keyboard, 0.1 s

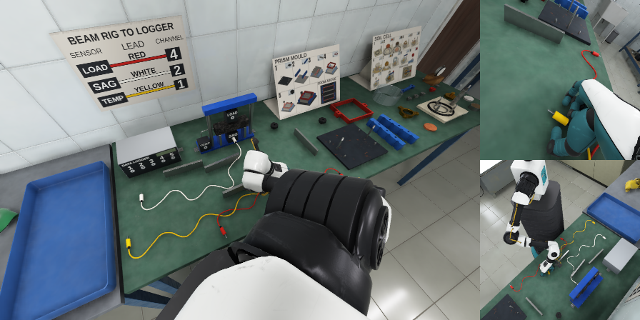R 147 706 472, -3 98 18, 98 0 18, 25, tips 16 19 106, 16 75 108, 6 44 73, -10 40 66, -22 39 59. Base. Head -55 51. Camera 703, 0 78 62, 100 0 0

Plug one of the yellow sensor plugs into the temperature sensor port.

> i1 x6 index 1 -2 0
